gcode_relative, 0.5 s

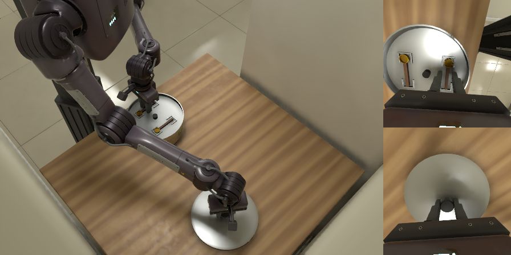R 558 -290 887, -1 0 -100, -89 -45 0, 31. L 178 -13 941, 0 0 -100, -88 47 0, 24. Base. Camera 590 -715 2016, -18 52 -84, 95 32 0

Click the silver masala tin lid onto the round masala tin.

T1 G91 G1 X-0.3 Y0.4 Z37.9 A0.0 B0.0 C0.0 S0.2
T2 G91 G1 X28.2 Y32.9 Z33.7 A0.2 B-0.2 C6.7 S23.8
